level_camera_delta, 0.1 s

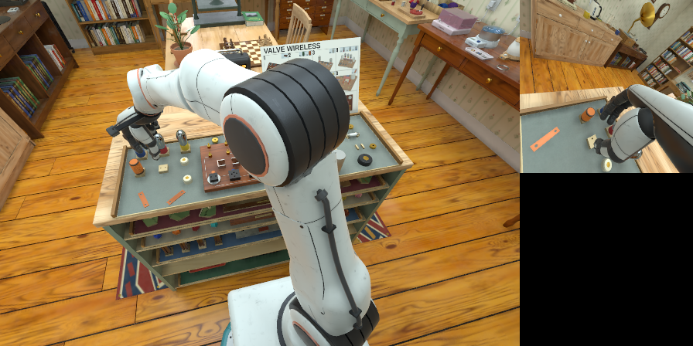R -355 549 542, 0 100 0, -79 0 61, 44, tips 21 34 177, 34 99 179, 9 99 178, -14 57 94, -31 55 85. Base. Camera 673, 0 77 63, 100 0 0

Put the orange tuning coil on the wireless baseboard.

R452505499501500501501t500500500m500500500r500500500l500500500 B500500500
